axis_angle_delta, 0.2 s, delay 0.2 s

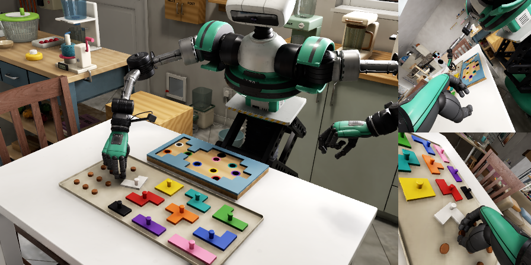R 615 -216 21, 0 0 -100, 89 46 0, 11, tips 15 32 124, 24 57 125, 7 60 125, -10 40 63, -21 39 57. L 322 365 164, 6 -28 -96, -18 94 -28, 26, tips 15 -26 124, 23 -67 125, 6 -67 125, -10 -40 67, -21 -39 60. Base. Camera 1394 571 737, -75 -47 -46, -55 84 3

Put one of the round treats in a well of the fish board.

right position: -1.7 2.3 3.5; rotation: 0.65 -0.17 0.74 0.7; gripper: 0.7; thumb: 0.0 0.3 -0.1; index: 0.0 -0.1 0.0; middle: 0.0 -0.1 -0.1; ring: 0.0 0.0 0.0; little: 0.0 0.0 0.0
left position: 0.0 0.0 0.0; gripper: 2.6; thumb: 0.0 0.0 0.0; index: 0.0 0.0 0.0; middle: 0.0 0.0 0.0; ring: 0.0 0.0 0.0; little: 0.0 0.0 0.0
base: 0.0 0.0 0.0
